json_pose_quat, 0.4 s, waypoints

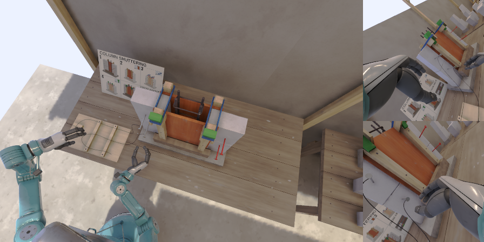R 627 -4 169, 94 33 -2, 33 -93 -16, 22, tips 15 28 124, 21 65 125, 4 66 126. L 559 234 363, 49 -26 -83, -60 59 -54, 66, tips 15 -6 125, 21 -87 126, 4 -87 126. Base. Camera 460 -260 1203, 35 8 -93, 29 -96 2
{"right": {"position": [0.627, -0.004, 0.169], "rotation": [0.174, -0.712, -0.064, -0.677], "gripper": 0.022, "thumb": [0.015, 0.028, 0.124], "index": [0.021, 0.065, 0.125], "middle": [0.004, 0.066, 0.126]}, "left": {"position": [0.559, 0.234, 0.363], "rotation": [0.178, -0.389, 0.875, -0.228], "gripper": 0.066, "thumb": [0.015, -0.006, 0.125], "index": [0.021, -0.087, 0.126], "middle": [0.004, -0.087, 0.126]}, "base": [0.000, 0.000, 0.000]}

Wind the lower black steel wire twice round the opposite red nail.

{"right": {"position": [0.641, 0.038, 0.130], "rotation": [0.233, -0.789, -0.029, -0.568], "index": [0.021, 0.066, 0.125], "middle": [0.004, 0.066, 0.125]}, "left": {"position": [0.557, 0.237, 0.363], "rotation": [0.182, -0.375, 0.877, -0.239], "thumb": [0.015, -0.005, 0.125], "middle": [0.005, -0.087, 0.126]}}
